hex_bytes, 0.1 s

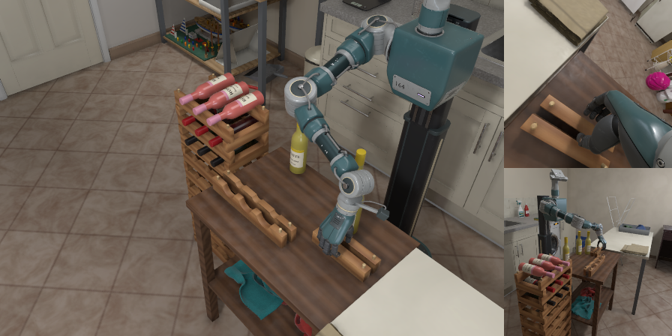R 252 1079 859, 24 95 21, -71 32 -63, 36, tips 15 21 124, 21 72 126, 4 72 125, -12 73 121, -28 75 109. Base. Camera 1146, -1 67 74, 100 1 0

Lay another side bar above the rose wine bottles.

7FF80D82A8008008009EE800800800800800800800800800800800800800800800800800800
